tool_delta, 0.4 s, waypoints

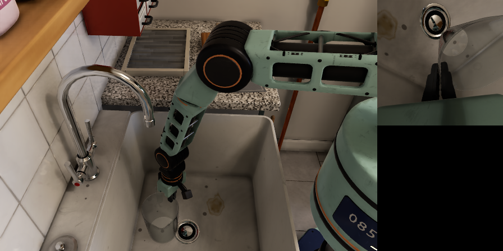R -61 879 553, -4 100 -5, -63 -6 -78, 4. Camera 993, 0 69 72, 100 0 0

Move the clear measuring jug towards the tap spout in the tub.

R500500499499499500531
